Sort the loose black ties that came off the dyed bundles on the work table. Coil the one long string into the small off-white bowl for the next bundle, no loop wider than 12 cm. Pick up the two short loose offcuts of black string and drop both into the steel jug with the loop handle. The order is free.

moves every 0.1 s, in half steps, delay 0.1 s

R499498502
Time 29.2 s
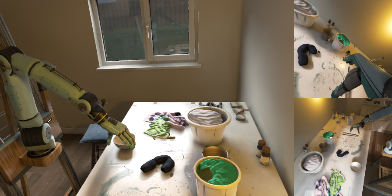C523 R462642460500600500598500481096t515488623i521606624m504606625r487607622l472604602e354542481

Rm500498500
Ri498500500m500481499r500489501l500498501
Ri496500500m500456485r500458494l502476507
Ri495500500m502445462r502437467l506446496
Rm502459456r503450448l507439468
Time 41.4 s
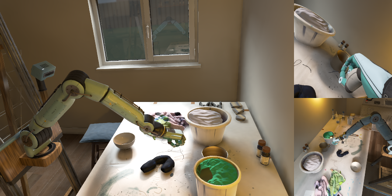C523 R537678497527596503596473511000t518540606i520551607m506545565r490542557l478541552e422577481

R628500492502504487500
R628500495501504488500
R628500492501504491500
R627506494501502491500
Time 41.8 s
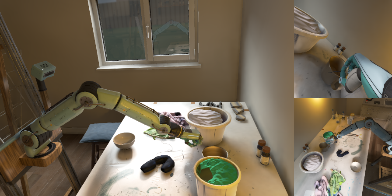C523 R557678495532595503594468509000t518540606i520551607m506545565r490542557l478541552e430589482

R609528494
R587550495
R553564498
R526562498
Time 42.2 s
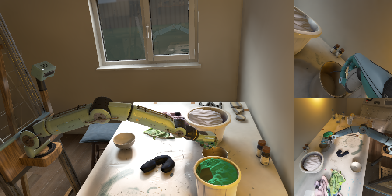C523 R576685494535594504593465508000t518540606i520551607m506545565r490542557l478541552e443614484

R507542500
hold
hold
hold
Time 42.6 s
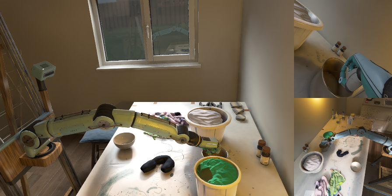C523 R577691494535594504593465508000t518540606i520551607m506545565r490542557l478541552e444619484

hold
hold
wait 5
Rt500499499i500502499m500499503r500499502l500500502
Rt500494500i499508500m500500506r500499504l500499503
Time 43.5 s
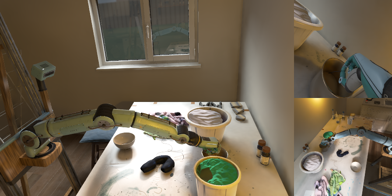C523 R577691494535593503593464508000t518540606i520551607m506544565r490542558l478541553e444619484

Rt500492501i499510501m500500506r500498508l501498506
Ri499508501m500500506r500499506
Ri499504500m500499504r500500504l500499504
Rl500500502
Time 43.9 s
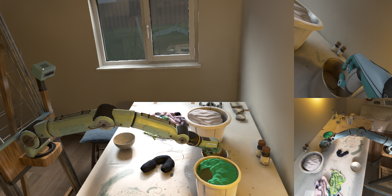C523 R577691494535593504593464508005t518532607i518562608m506543574r490540565l479539559e444619484

Rm500500501r500500501
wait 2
R492470504t500497499i500503500
R484444513499502502500t499495500i499505500
R459432537500502507500
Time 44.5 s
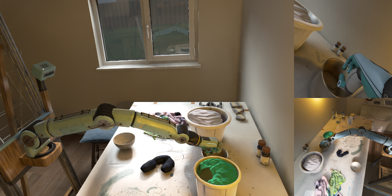C523 R577689494535593504593465508008t518531606i518564608m506543574r490540566l479539560e444618484

R433448560500504514500
R410470576499506519500t500499500
R400486584499508522500
R397498584498508523500
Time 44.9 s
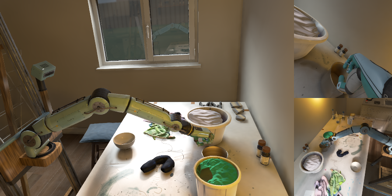C523 R564681506527596502596473505013t517527607i517567608m506543574r490540566l479539560e437597496

R397508584498508523500
R402526580498508523500
R408546575498508523500
R430578558498508523500
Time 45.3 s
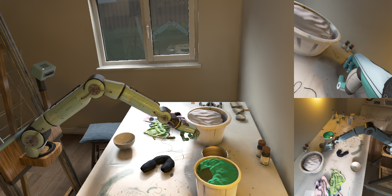C523 R547685520514599501599486501013t517527606i517567608m506543574r490540566l479539560e431587512

R451602542497508522500
R471616524
R482614515
R491598506
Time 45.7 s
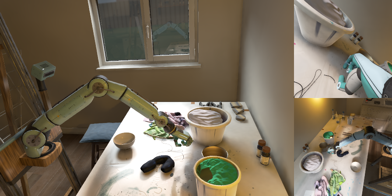C523 R540703526504600500600496497013t517527606i517567608m506543574r490540566l479539560e434594521

R494578501
R497546500
hold
hold
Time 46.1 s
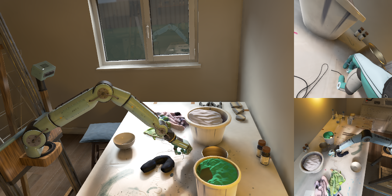C523 R539714526504600500600496497013t517527606i517567608m506543574r490540566l479539560e437600522

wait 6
R498508499502500501500t500504500i500497500
R500520500t500502499i500498499
R500526500t501504499i501496499m500500497r500500497l500500498
R499522502t500501500i500498500m499500500r499500500l501500500
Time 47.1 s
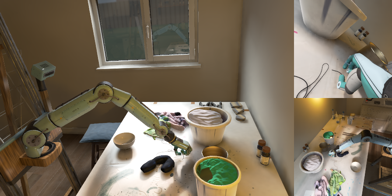C523 R539716526504600500600496497010t517529606i517565608m506543574r490540566l479539560e438602522

R497514500t500499500i500499500m500500501r499500500
Rt500502499i500497499m500500499r500500499l500501499
R498502499t500499500i500500501m500500501r500500501l500500501
Rt500501500i500498500m500501500r501500500l500500499
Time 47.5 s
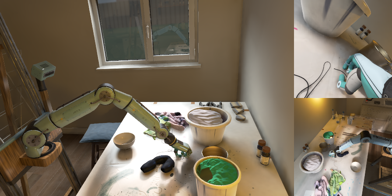C523 R539719526504600500600496497007t517531605i518562607m506543573r490540565l479540559e439604522

Rt500499501i500501501m500500502r500500501l500500501
hold
Rt500500501m500500501
Rt500501501i500498500
R497500500t500504500i500495500
R497502500t500505500
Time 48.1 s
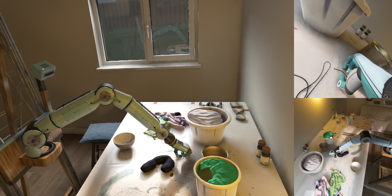C523 R539719526504600500600496497005t517532606i518561608m506543574r490540566l478539560e439604522

Ri500495500
Ri500495500
hold
Rt500501500i500495500
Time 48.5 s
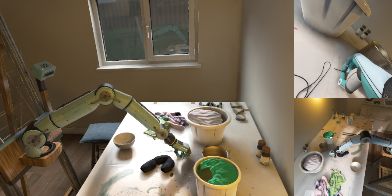C523 R540719526504600500600496497000t517536606i519555607m506543574r490540566l478539560e439604522

R497502500t500502500
Rt500502500i500497500
Rt500503500
Rt500504500
R497504500
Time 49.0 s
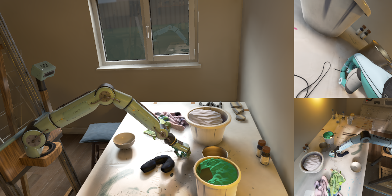C523 R540719526504600500600496497000t517539606i519552607m506543574r490540566l478539560e439605522

Rt500504500
R497502500t500501499i500498499m500500499
Rt501502498i501496498m500500497r500500497l501500497
hold
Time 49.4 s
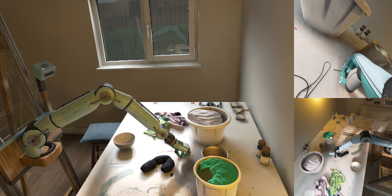C523 R540719526504600500600496497000t517541606i519552607m506543574r490540566l478539559e439605522

Rm500500497r500500497
Ri500497499m500500497r500500497l501500498
Rt500503499m500500497l500500498
Rm500500497r500500497l500500498
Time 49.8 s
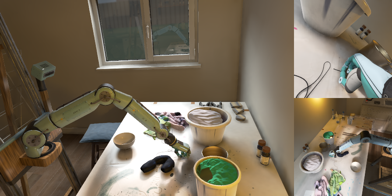C523 R540719526504600500600496497000t518540606i519551607m506544570r490540562l479540556e439605522

R498496499m500500497l500500498
R498492499m500500497r500501498l500501498
R498484499
R497464500m500501498r500501499l500501499
